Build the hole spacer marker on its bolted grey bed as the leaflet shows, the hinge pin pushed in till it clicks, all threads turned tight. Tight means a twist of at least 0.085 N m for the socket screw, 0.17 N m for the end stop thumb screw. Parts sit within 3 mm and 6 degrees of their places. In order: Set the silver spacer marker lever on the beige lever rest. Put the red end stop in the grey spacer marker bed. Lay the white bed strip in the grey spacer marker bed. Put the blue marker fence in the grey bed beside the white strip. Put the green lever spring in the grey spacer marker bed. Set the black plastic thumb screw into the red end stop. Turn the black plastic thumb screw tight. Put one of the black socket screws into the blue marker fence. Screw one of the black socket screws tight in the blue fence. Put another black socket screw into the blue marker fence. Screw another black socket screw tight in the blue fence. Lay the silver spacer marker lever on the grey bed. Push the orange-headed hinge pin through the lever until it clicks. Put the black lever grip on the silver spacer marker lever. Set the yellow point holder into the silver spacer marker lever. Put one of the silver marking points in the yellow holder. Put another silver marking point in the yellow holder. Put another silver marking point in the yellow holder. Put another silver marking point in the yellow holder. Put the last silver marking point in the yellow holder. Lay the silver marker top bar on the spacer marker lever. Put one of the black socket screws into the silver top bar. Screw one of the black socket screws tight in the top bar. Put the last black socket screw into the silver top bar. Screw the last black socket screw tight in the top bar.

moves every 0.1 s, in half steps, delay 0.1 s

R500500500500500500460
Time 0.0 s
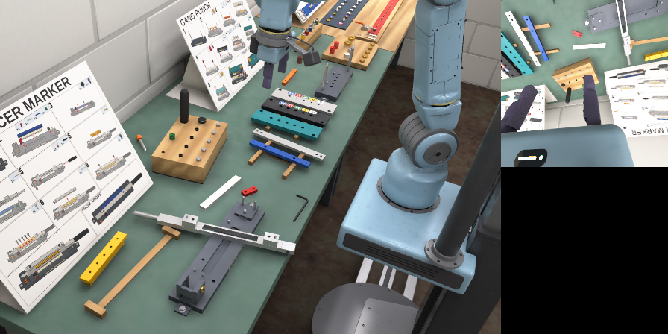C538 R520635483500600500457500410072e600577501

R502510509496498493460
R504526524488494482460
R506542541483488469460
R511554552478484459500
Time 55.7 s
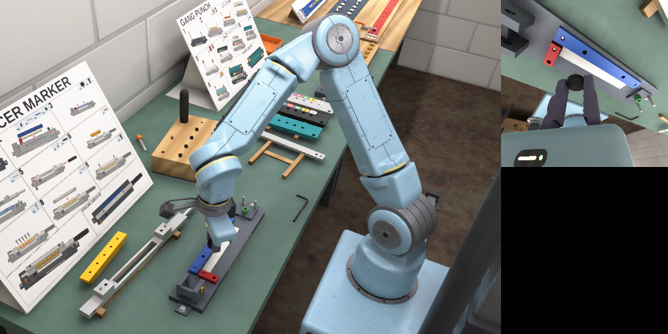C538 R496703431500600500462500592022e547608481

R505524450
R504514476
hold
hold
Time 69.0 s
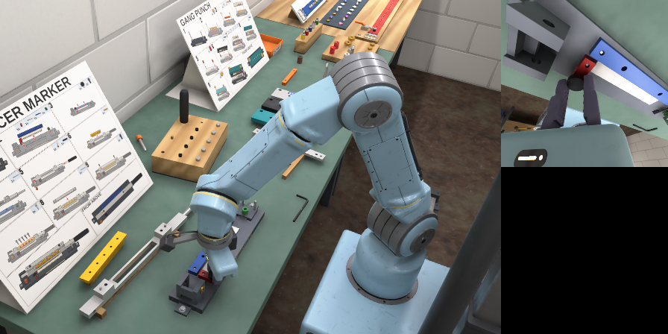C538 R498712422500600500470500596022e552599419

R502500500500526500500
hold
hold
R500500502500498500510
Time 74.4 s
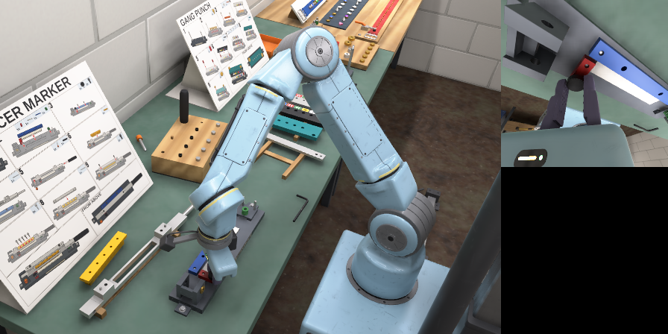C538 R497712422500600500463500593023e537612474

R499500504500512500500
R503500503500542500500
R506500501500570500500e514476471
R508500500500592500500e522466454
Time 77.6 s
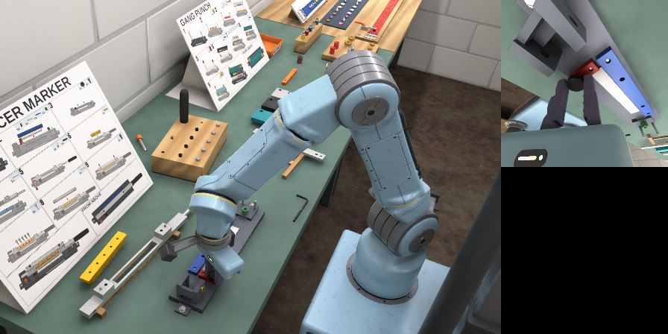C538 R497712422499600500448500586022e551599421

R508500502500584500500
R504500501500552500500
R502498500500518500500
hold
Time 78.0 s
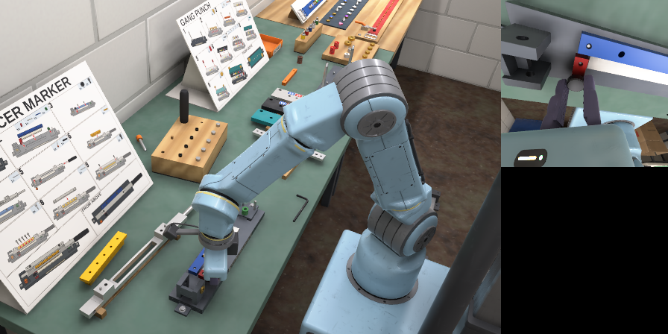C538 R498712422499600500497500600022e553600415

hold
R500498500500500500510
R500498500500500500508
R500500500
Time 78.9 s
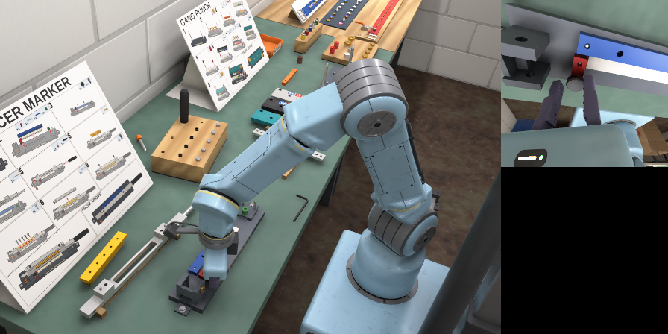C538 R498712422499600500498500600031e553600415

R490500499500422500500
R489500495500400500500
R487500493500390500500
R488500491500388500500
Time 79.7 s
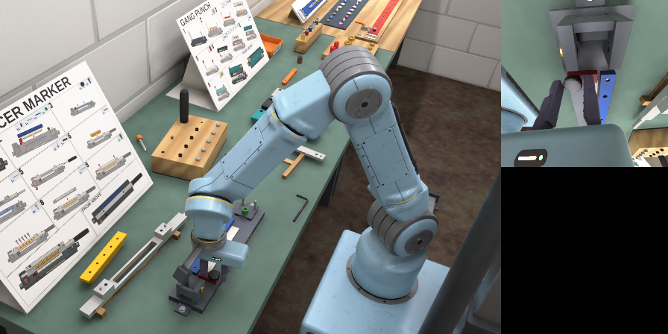C538 R495712420500600500401500516031e548600426

R503500486500386500500
R507500487500386500500
R511500488500386500500
R513500491500386500500
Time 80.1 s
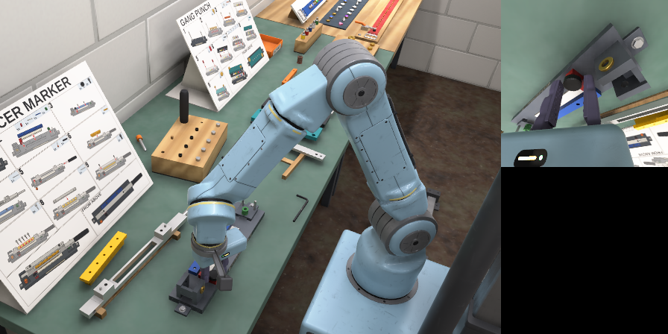C538 R495712417499600500423499436031e548599432

R512500495500388500500
R515500498500384498500
R515500500500388498500e497502536
R514500503500386500500
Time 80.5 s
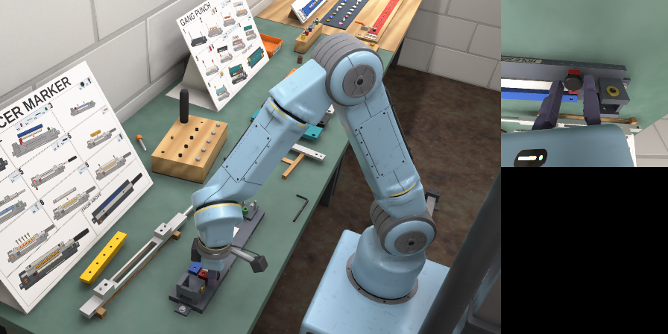C538 R498712416500600500499500400031e547599438

R513500507500386500500
R513500507500388500500
R510500511500386500500
R507500514500386500500
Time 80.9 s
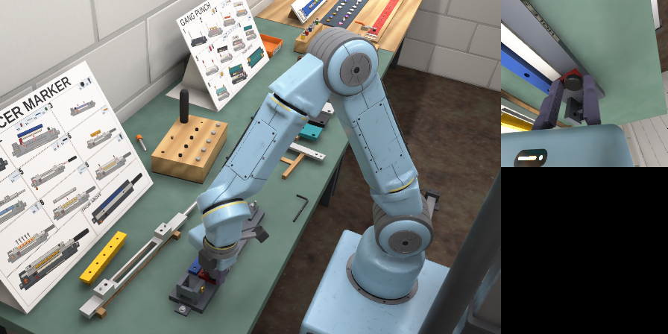C538 R501712417500600500582500443031e547599447

R504500516498388500500
R502500515498388500500
R498500514500392500500
R495500513500392500500
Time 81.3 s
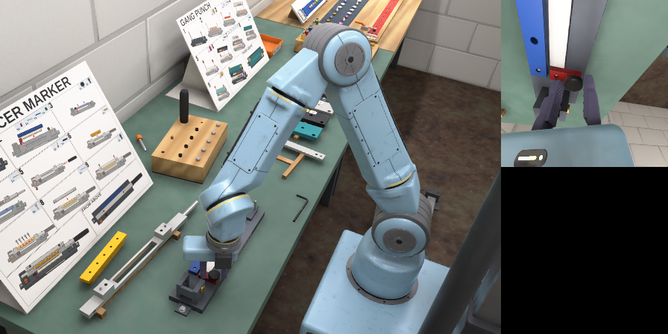C538 R502712420500600500597500523031e545601456

R491500512500392500500
R489502510500392500500
R488502507500390500500
R488500507500392500500
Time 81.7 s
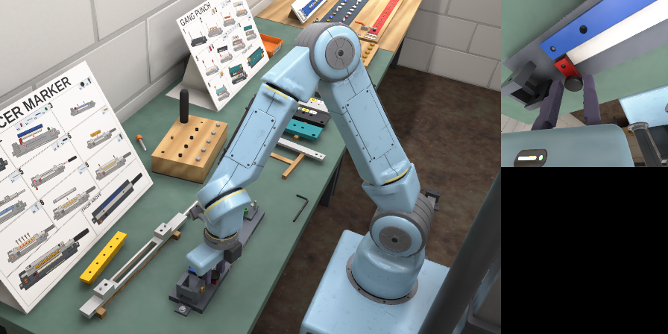C538 R500712422500600500557500582031e543604463

R487500503500394500500e475536558
R488500497500404500500e471540555
R491500496500420500500
R495500495500452500500
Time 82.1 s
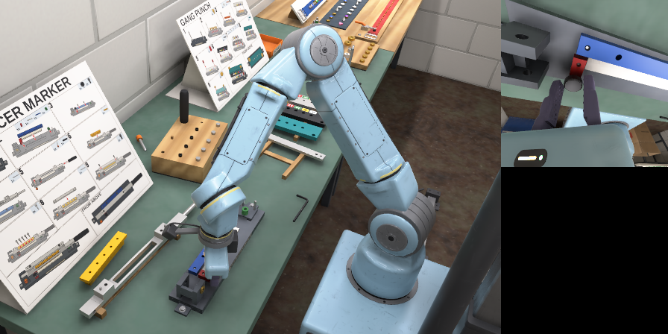C538 R498712423500600500483500599031e538611474

hold
hold
hold
R500500500500500500470
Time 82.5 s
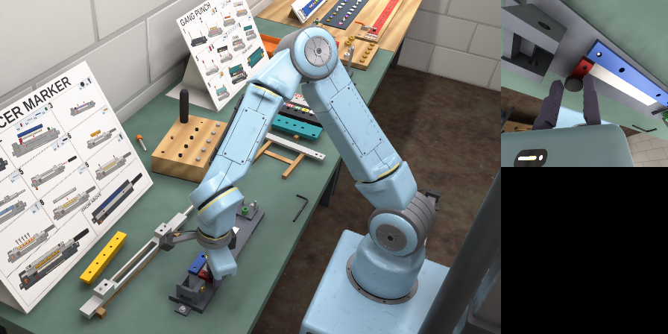C538 R497712422500600500463500593031e537612475

hold
hold
hold
R499500504
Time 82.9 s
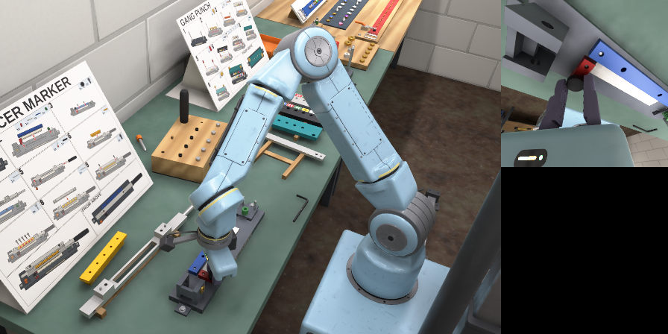C538 R497712422500600500462500593023e537612475

hold
R499500504500508500500
R503500503500536500500
R508500502500566498500
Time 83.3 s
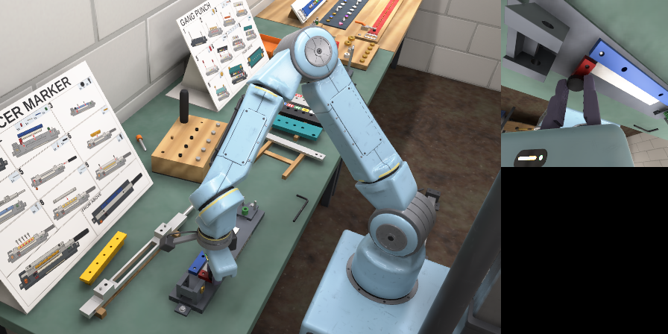C538 R497712422500600500465500593022e537612475

R510500502500590498500e522468456
R510500501500602500500
R511500499500606500500
R509500496500608500500
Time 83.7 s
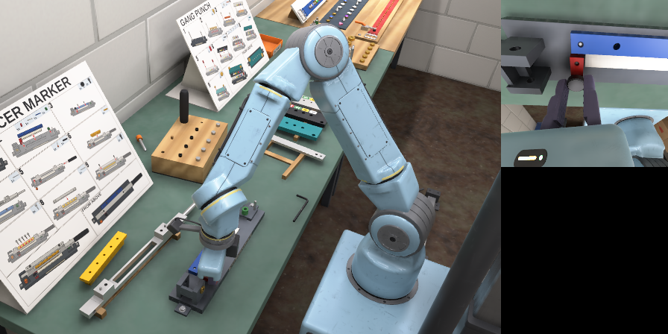C538 R499712422500600499525501597022e540607467

R508500494500608500500
R506498491502610500500
R504500491502614500500
R502500490500614500500
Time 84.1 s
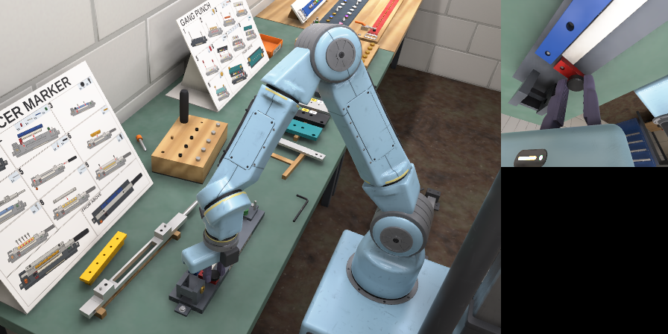C538 R501712421500600500587501548022e544602459

R501498490500610500500
R497498489500610500500
R494498490500612500500
R492498492500612500500
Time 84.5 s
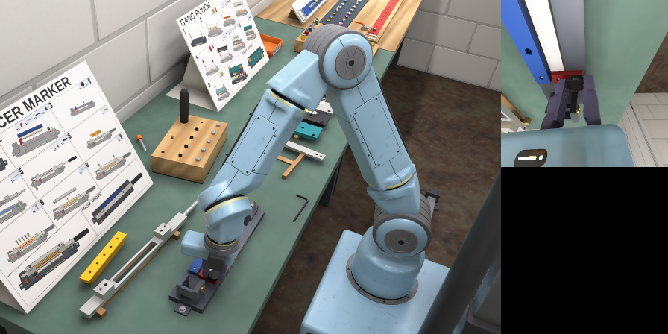C538 R501712418499600500594500466022e546600450

R490498491500618498500
R489498495500616498500
R488498497500616500500
R488498499500616500500
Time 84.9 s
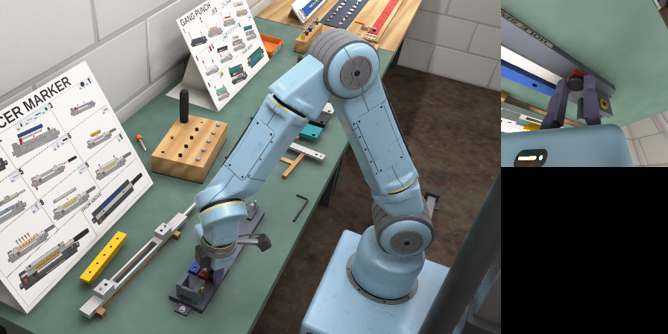C538 R500712417500600500535500406022e547599442

R487498503500616500500
R488498505500618500500
R490498508500618500500
R491498510500616500500
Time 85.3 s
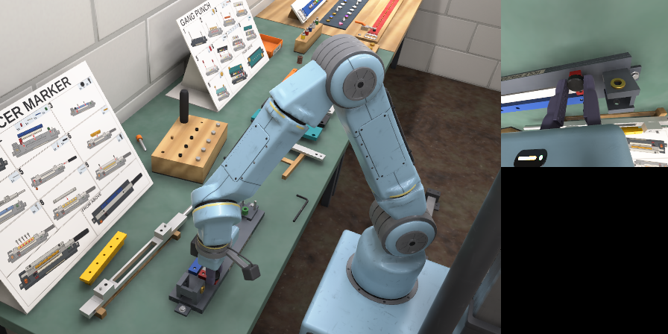C538 R497712417500600500449499414022e548599435

R493498511500616500500
R495498511500616500500
R499498512500618500500
R501498513500618500500
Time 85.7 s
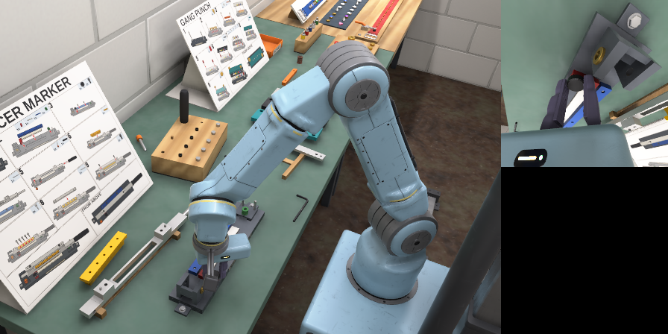C538 R496712419499600500401499484022e549599429

R503498513500616500500
R506498510500618498500
R508498508500620500500
R509500506500620500500e511500474
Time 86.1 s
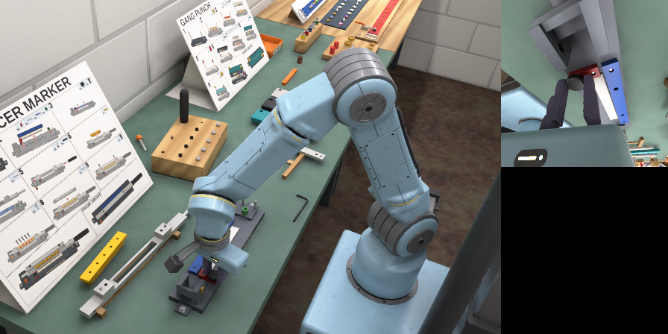C538 R496712421500600500424500565023e550600422

R511500505500614500500
R510500502500600500500e512506460
R508500500500576500500e511510451
R504500501500540500500
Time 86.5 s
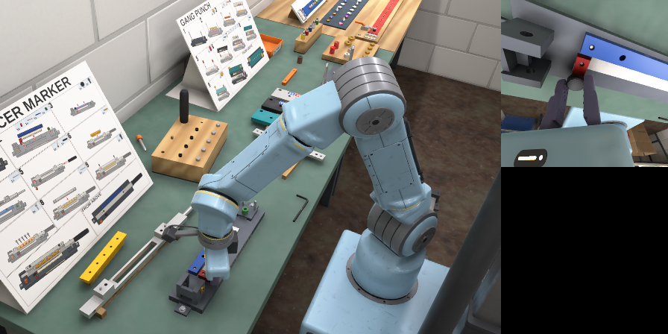C538 R498712422500600500497500600023e553600415

R500500500
hold
hold
R500500502500502500510
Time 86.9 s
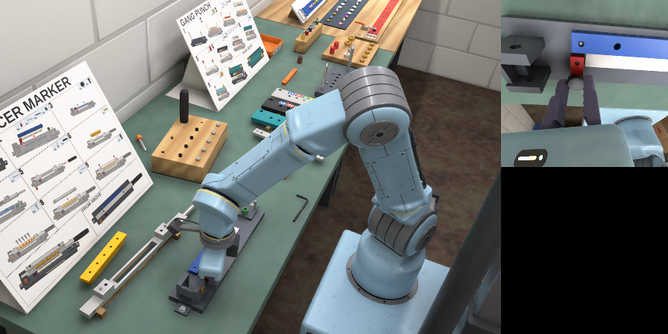C538 R499712422499600500513501599022e554601411

R500500502500502500509
hold
hold
hold
R501496502500498500500
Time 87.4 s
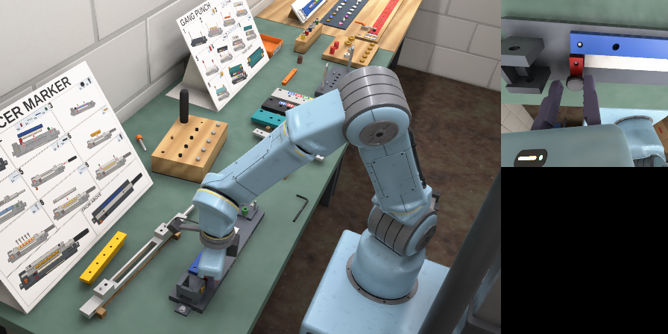C538 R499712422499600500514501599032e554601411

R501490502e508498492
R501478502e516496488
R497474512500490500500
R487476542500468500500
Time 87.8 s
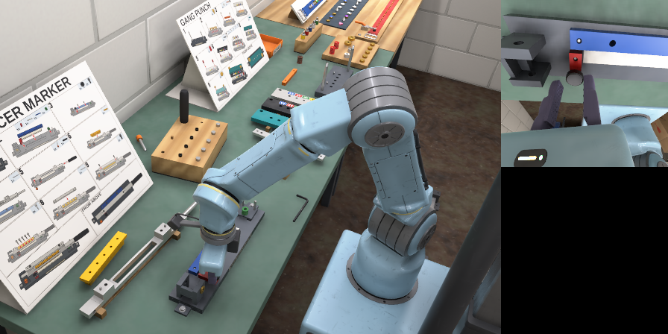C538 R499708423499600499511501599032e556600411

R477480573500444500500
R473482588500428500500
R471480596500418500500
R469480597500416500500
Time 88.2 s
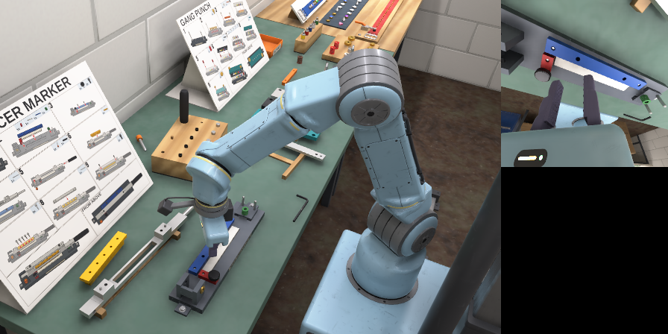C538 R494704439499600500468500595032e553598420

R469482597500416500500
R471484598500416500500
R471484598502416500500
R469486597502416500500
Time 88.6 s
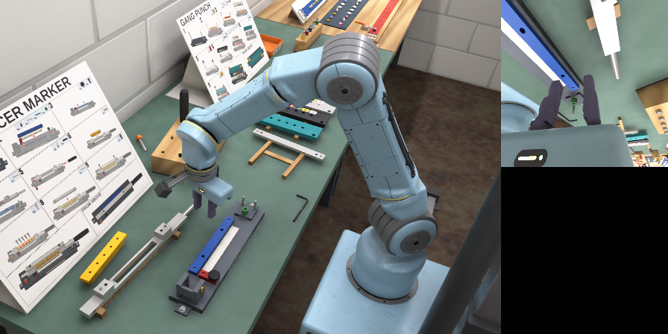C538 R487700460500600500418500557032e548599435

R469486595500416500500
R468486599500414500500
R471488598500416500500
R470490600500414500500
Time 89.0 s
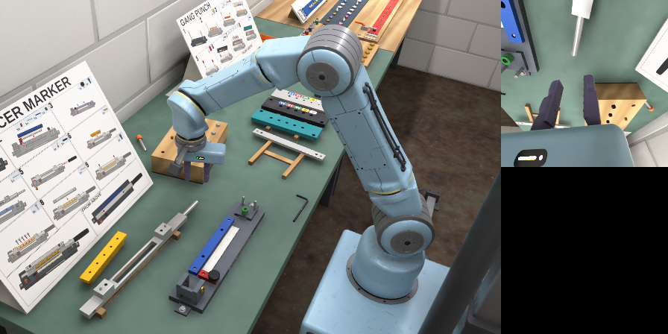C538 R480697482500600500400500498032e543602449

R470492600500416500500
R472494594500420502500
R477498575500436502500
R485498552502454500500
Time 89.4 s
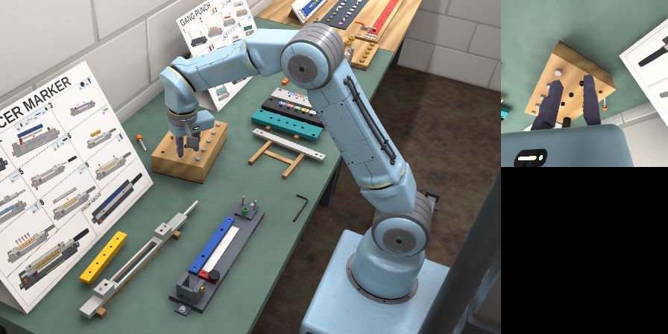C538 R474695502500600500419500442032e538608464

R492498525502476500500
R497500505
hold
hold
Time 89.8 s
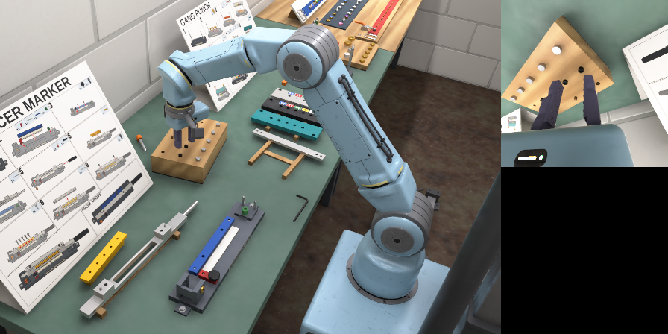C538 R472695507500600500429500430032e537610470

R497512505500500500488
R494524509
R494532509
R497528505
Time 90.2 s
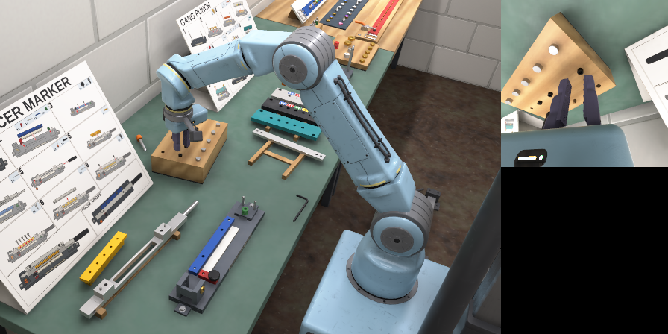C538 R471699508500600500429500430020e535612471

R499526504
R500524502
R502516500
R502508500
